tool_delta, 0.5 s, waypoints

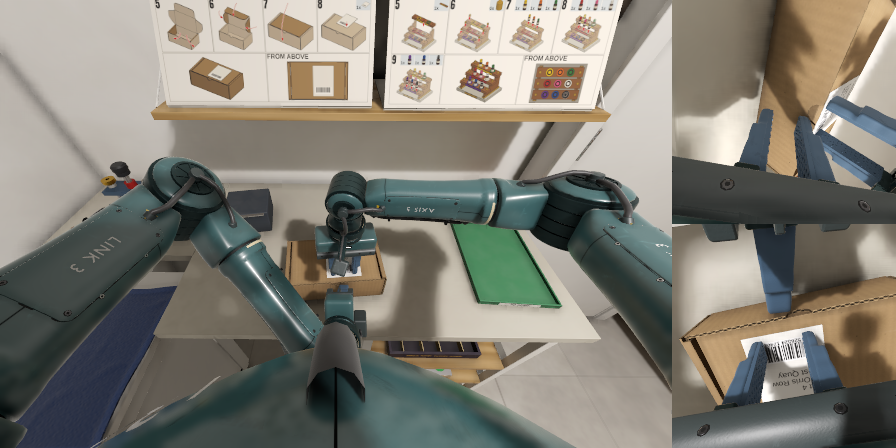R 17 460 311, 0 100 3, -100 0 -10, 36. L 16 489 259, 9 56 83, -5 -83 56, 23. Base. Head 0 46. Camera 540, 0 72 70, 100 0 0

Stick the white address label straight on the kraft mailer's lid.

R490462457500502500514 L548545466517500497517 B500500500 E500500
